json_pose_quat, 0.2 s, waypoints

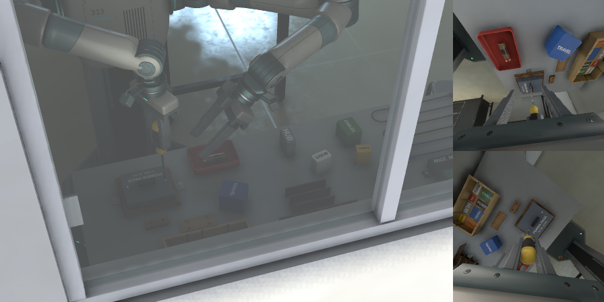R 560 15 181, -1 3 -100, -89 -45 -1, 29. L 553 118 137, 0 -67 -75, 100 0 0, 70. Base. Camera 1875 -185 1446, -68 19 -70, 28 96 -1
{"right": {"position": [0.560, 0.015, 0.181], "rotation": [0.010, -0.851, 0.525, 0.011], "gripper": 0.029}, "left": {"position": [0.553, 0.118, 0.137], "rotation": [0.252, 0.660, 0.662, -0.252], "gripper": 0.070}, "base": [0.000, 0.000, 0.000]}

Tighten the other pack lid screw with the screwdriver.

{"right": {"position": [0.559, 0.014, 0.177], "rotation": [0.008, -0.673, 0.740, 0.008], "gripper": 0.000}, "left": {"position": [0.554, 0.118, 0.136]}}
